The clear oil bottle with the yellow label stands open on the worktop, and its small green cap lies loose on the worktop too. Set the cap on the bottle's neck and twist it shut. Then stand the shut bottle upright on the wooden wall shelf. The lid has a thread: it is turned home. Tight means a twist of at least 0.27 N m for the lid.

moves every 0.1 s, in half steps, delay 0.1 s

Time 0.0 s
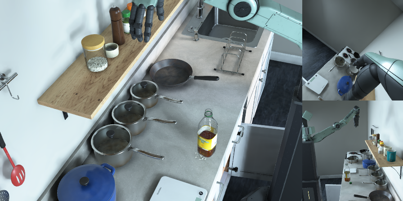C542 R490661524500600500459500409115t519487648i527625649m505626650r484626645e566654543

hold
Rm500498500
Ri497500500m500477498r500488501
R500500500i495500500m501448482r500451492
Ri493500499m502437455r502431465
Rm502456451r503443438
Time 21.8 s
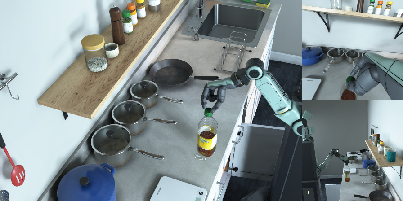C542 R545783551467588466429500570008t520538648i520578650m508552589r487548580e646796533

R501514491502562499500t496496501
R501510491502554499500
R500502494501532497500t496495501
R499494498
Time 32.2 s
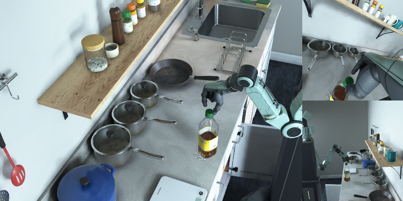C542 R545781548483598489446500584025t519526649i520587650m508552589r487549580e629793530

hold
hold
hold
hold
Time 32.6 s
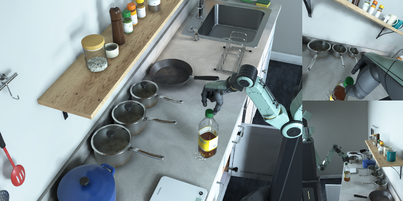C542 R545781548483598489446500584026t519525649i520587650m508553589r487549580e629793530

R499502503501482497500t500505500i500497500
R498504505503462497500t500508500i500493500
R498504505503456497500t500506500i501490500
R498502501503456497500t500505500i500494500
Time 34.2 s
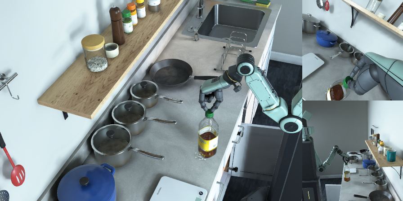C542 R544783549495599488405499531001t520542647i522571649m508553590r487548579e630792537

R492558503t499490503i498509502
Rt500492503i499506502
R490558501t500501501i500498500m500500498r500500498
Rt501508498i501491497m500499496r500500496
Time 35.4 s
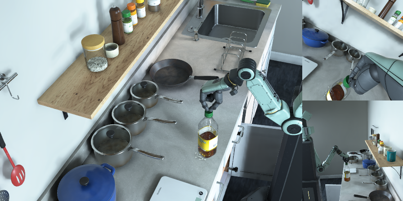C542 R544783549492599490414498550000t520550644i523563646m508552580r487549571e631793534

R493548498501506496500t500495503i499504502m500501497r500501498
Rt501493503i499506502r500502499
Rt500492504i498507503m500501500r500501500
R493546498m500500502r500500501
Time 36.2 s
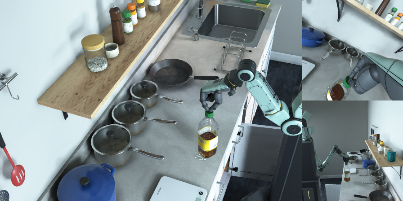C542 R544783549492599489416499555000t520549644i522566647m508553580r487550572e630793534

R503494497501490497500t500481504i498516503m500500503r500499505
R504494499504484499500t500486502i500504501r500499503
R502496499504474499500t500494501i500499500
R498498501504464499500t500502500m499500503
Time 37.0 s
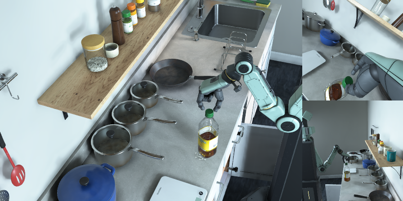C542 R544782549498600493403500524021t520528649i520584650m508552589r487548579e627792537

hold
R500500500
hold
Rt500503500i500497500
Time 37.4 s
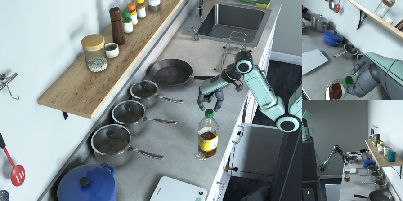C542 R544782549499600493402500517019t520529649i520583650m508552590r487548579e627792538

Rt499506500i500495500
Ri500494500
Rt501507498i501493498m500501499
Rt502518495i503482495m500500497r500500497
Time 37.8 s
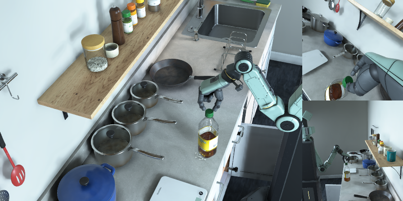C542 R544782549499600493402500518012t519534649i520579650m508552590r487548579e627792538

Rt501500500i500500501m499500500r500500501
R500502500t499495502i499506502m500500501r500500501
R500508500t499491502
R500514500
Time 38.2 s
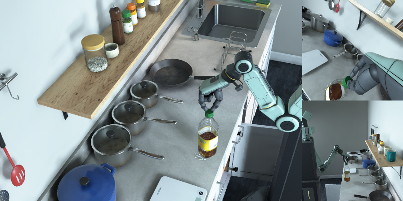C542 R544782549499600493402500518005t520539648i521573650m508552589r487548580e627792538

R500520500
R500526500
R498538501
R496548499
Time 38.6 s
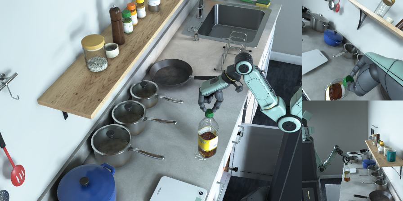C542 R544783549498600493402499518009t520537648i521577650m508552589r487548580e629792537

R494548500t500503500i501494499m500500499r500500499
Rt501511498i502485496m500500496r500500497
Rt502522493i504475491r500500496
Rt503529490i505469488m500500496r500500496
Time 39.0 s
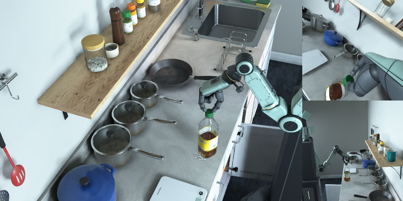C542 R545783549498600493402499518008t520537647i521577650m508553589r487548579e629792537

R496548499501504497500t503526491i505474489m500500496r500500497
R494548496499512496500t501524492i502475490m500500496r500500497
R497548491499518496500t500520494i498478491m500500496r500500497
R498548494501522496500t502516496i499482494m500500496r500501497
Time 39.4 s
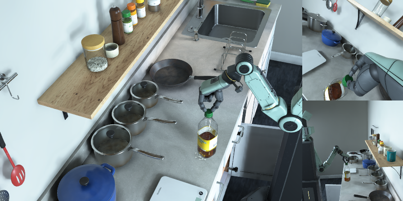C542 R544783549497600493402499522004t519540646i525573650m508553582r487549574e629792537

R500548500501526496500t505510498i501487496m500500496r500501497
R499548503501526496500t506506499i501491497m500500497r500501497
R499548503500524494500t507502500i500494498m500501497r500501497
R500548500500516494500t506500501i499496499r500501498
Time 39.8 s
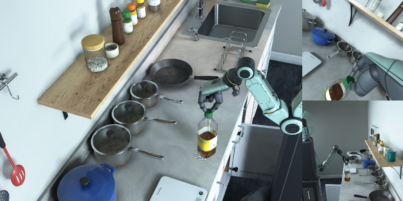C542 R544783548495600494407498538003t514541646i523573649m508553577r487550570e630793534

Rt507505500i500492498r500502499
Rt508512498i501486496m500500501r500501500
R501548502t509516496i502481493
Ri502482494
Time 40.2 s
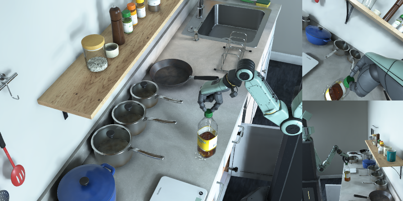C542 R544783548495600494410498543003t512541645i523573649m508554576r487551568e630793534

R501548502498504494500t508515497
R502548499498510494500t508508499i501489497m500499503r500499503
R502548499501516496500t507498502i499500500m500498509r500497508
R503548497500516494500t507492503i498505501m500498510r500499508
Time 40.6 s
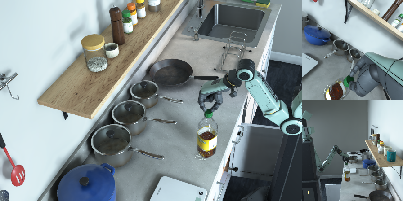C542 R544783548495600494411498546002t513542645i524573649m508553578r487551569e630793534

R505548496498518494500t508490503i497506501m500500508r500499507
R503546497498518494500t510488505i496506502m499501505r500499505
R503546497500516494500t513486505i496507502r500499503
Rt515484505i496507502
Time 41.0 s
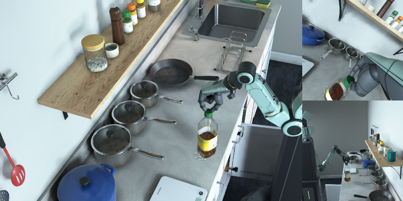C542 R544783548493600494416497554001t511543645i523575649m508552588r487549578e630793532

Rt516482505i495508502
R503548497497504492500t517481505i495508502
R501550496t514481504i496508501
Rt513482504i496509502
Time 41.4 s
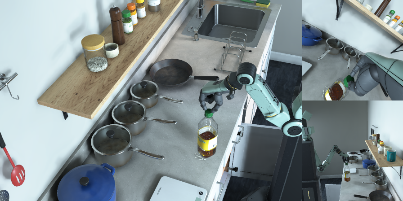C542 R544783548493600495419497558005t517540647i521576649m507552590r487548580e630793532

Rt496503499i496510502
Rt490510498i495510503
Rt491510498i496511503
Rt495505499i495511503
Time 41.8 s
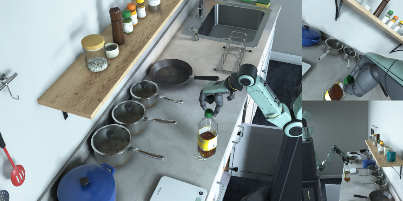C542 R544783548491600496420495559018t524528650i521577649m507552590r487548580e632793531

hold
Ri495512503
R499544496t500497500i495516502
R499534496i494517502
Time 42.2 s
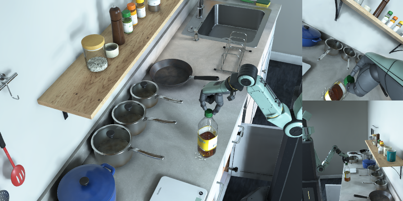C542 R544783548491599496420494559013t519533649i521577650m507552590r487548580e632793531

R497522499i494518502
R496510501
R496502501497496491500
R496496506496490493500i497501499
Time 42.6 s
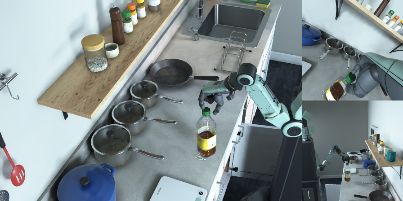C542 R545783548493600496420497559023t519530649i519590652m507552590r487548580e630793531

R497492510497478497500i498497499
R498494507499462498500i498495498
R499498503500450500500i500492499
R498502501500446500500i501492499
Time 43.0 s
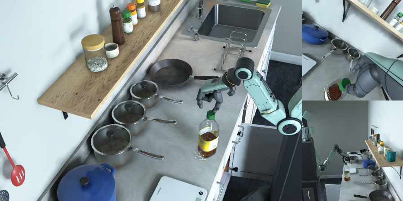C542 R544781549497600494410500544023t519529649i519592651m508552590r487548580e627792534

R500502500498454501500i501493499
R500502500498476501500
hold
hold
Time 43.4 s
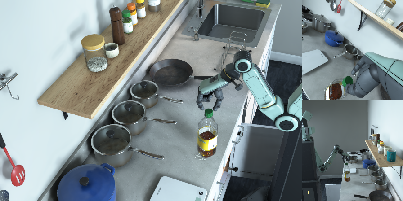C542 R544782549499600493401500514019t519529649i520583650m508552590r487548580e627791538

hold
hold
hold
hold
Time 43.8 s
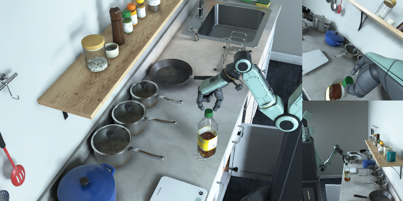C542 R544782549499600493401500515019t519529649i520583650m508552590r487548580e627791538

hold
R502502499t500502500i500498500
Rt500504500i500496500
Rt500505500i500496500
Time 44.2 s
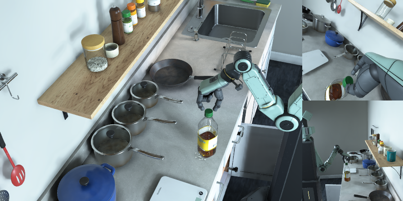C542 R544782549499600493401500515019t519530649i520583650m508552590r487548580e627791538

Rt500502500
Rt501513497i502487497m500500498r500500498
Rt500501500i500498500m501500500r500500501
R500502500t500508498i501492498m500500499r500500499
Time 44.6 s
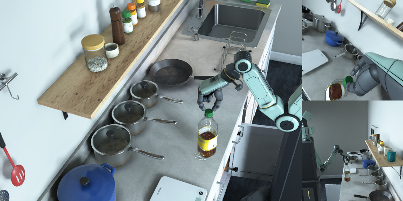C542 R544782549499600493401500515012t520534649i520579650m508552590r487548580e627792538

R500508500500498500500t499495501i499505501m500500501r500500501
R501516497
R501522497i499506502
R500536500t500493502
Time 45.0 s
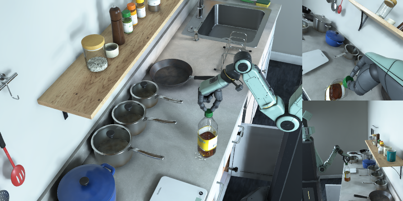C542 R544783549499600493401500514004t520540647i521574649m508552589r487548580e628792538

R498548501t500491502
R496556499501504497500t499490503
R495556498501516497500t499488504
R494556496499526496500t499486505
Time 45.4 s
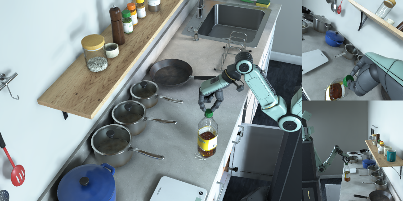C542 R544783549498600493401499515004t520542646i521578650m508552590r487548580e629792538

R492556496499530496500t499485505
R494556496501532497500t500483505
R494558494501532497500t501482505
R494558494501530497500t502481505i499500499
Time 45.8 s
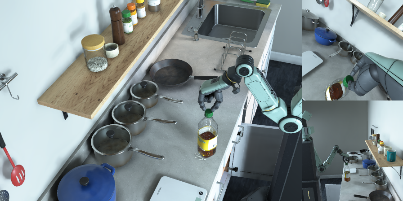C542 R544783549497600493406500535005t517541646i521578650m508552590r487548580e628792535

R493556492502530499500t503484504
R495554491502526499500t505485504
Rt507495502i500499500
R496552495501506497500t507505499i501492498m500500497r500500497
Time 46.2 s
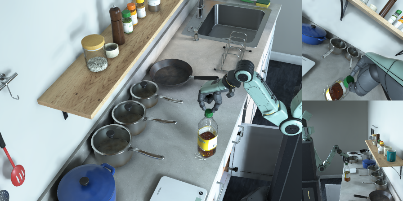C542 R544783549496600494416500554008t513538647i521577649m508552590r487548580e628792533

Rt508512497i502485496m500499496r500500496
Rt508517495i503481494m500500496
R496552495499506498500t510526492i505473490m500500496r500500496
R494552496499518498500m500500496
